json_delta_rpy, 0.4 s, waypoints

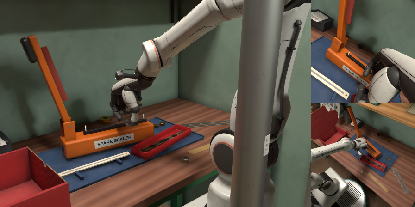R 520 21 129, 6 5 -100, 100 -4 5, 13, tips 25 42 154, 25 91 156, 9 61 105, -14 57 94, -30 56 84. Camera -309 541 507, 75 -59 -30, -62 -78 -1

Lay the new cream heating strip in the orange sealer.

{"arm": {"position": {"x": 1.5, "y": 99.9, "z": -31.0}, "rotation": {"roll": -6.8, "pitch": -1.5, "yaw": -6.1}, "thumb": {"thumb_x": -0.1, "thumb_y": 0.1, "thumb_z": 0.0}, "index": {"index_x": -0.1, "index_y": -0.4, "index_z": -0.1}, "middle": {"middle_x": -0.3, "middle_y": 0.1, "middle_z": -0.5}, "ring": {"ring_x": -0.1, "ring_y": 0.6, "ring_z": -0.1}, "little": {"little_x": 0.1, "little_y": -0.3, "little_z": 0.2}}}
